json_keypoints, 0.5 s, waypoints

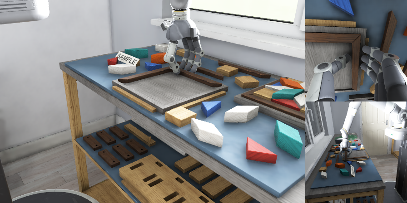R 598 -136 53, 8 -1 -100, 100 -4 8, 32, tips 0 -29 176, 30 26 178, 0 26 178, -30 26 179. Base. Camera -117 -844 375, 57 71 -42, 78 -63 0
{"arm": {"points": [587.9, -134.8, 172.5, 572.1, -135.4, 50.7, 623.8, -137.5, 55.1], "thumb": [0.0, -29.1, 175.7], "index": [30.3, 26.2, 178.1], "middle": [0.0, 26.1, 178.0], "ring": [-30.3, 26.4, 178.5]}, "base": [0.0, 0.0, 0.000]}

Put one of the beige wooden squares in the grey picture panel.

{"arm": {"points": [602.9, -142.6, 215.7, 568.6, -147.2, 92.7, 655.9, -139.0, 99.4], "thumb": [0.0, -45.9, 175.7], "index": [30.3, 43.6, 178.1], "middle": [0.0, 45.0, 178.1], "ring": [-30.3, 43.8, 177.9]}}
